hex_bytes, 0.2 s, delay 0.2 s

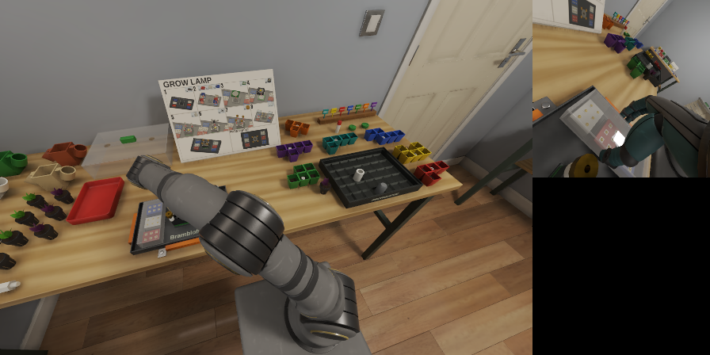R -170 509 349, 0 100 0, 96 0 29, 53, tips 13 7 104, 18 72 105, 3 73 105. Base. Camera 549, 0 74 67, 100 0 0

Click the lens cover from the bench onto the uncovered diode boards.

7FE80D8117FD80081B87D8008337E68007DA7F38007E6800800800800
